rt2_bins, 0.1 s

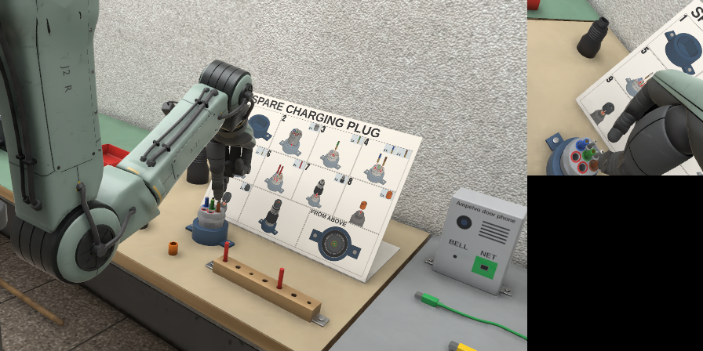R 530 15 114, 0 0 -100, 97 26 0, 6, tips 19 39 149, 21 74 151, 8 52 89, -13 48 79. Camera -284 -412 504, 86 36 -36, 42 -90 12

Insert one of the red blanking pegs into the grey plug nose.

0 118 120 127 128 128 128 243 128 128 128 128 128 128 128 128 128 128 128 128
